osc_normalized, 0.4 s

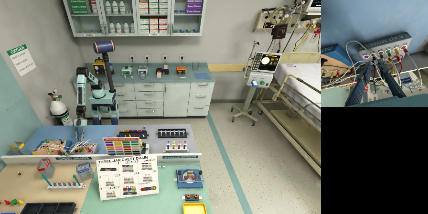R 675 9 956, 65 -1 -76, -1 100 -3, 26. Base. Camera 1673 771 2056, -81 -1 -59, -1 100 0

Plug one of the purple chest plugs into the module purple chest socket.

[-0.163, -0.014, 0.458, 0.034, 0.009, -0.019, 0.60, 0.000, 0.000, 0.000]
